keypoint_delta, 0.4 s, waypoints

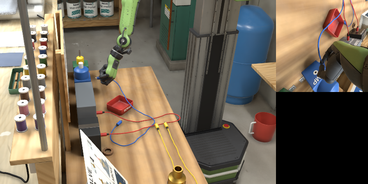R -168 874 1495, -76 62 18, 19 48 -85, 2, tips 18 35 106, 18 58 108, 7 46 63, -10 43 56. Base. Camera 949, 1 53 85, 100 -2 0

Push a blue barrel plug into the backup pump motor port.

R493517514502507492501502499t501511494i502490494m500500500r500499500 B500500500
